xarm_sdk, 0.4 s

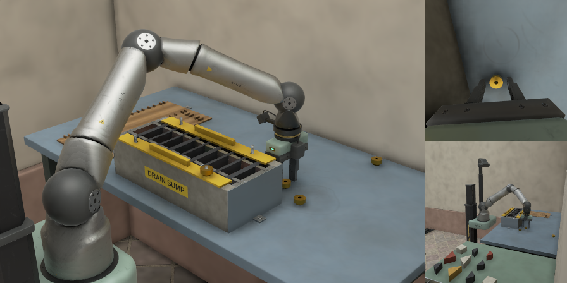R 581 -121 16, 0 0 -100, 100 0 0, 48. Base. Camera -528 -1011 777, 63 65 -42, 72 -70 -2
arm.set_servo_cartesian([581.2, -121.5, 16.1, 179.8, -0.2, 90.1])
arm.set_gripper_position(369)
base.move(0.0, 0.0, 0.0)

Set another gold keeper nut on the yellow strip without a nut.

arm.set_servo_cartesian([581.2, -121.9, 9.8, 179.7, -0.2, 90.1])
arm.set_gripper_position(60)
base.move(0.0, 0.2, 0.0)
